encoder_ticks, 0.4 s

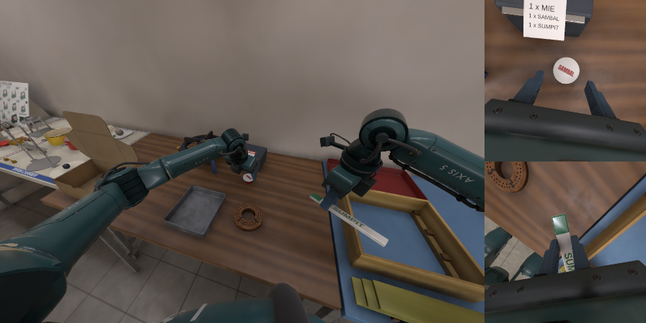R joints 77 41 -66 111 -93 101 18, 427 -139 161, 3 11 -99, 76 -65 -5, 21. L joints 66 26 -66 80 -125 77 28, 607 113 57, 38 -13 -92, -34 -94 -1, 70. Torso joints 350. Base. Head 13 37. Camera 114 19 493, 78 18 -60, 22 -98 0
2927,2515,1294,3309,993,3197,2258,21,2797,2345,1294,2957,628,2925,2367,70,350,0,0,2048,2191,2465

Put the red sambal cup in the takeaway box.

2927,2515,1294,3309,993,3198,2258,20,2779,2315,1280,2892,607,2875,2347,70,350,0,0,2048,2192,2465
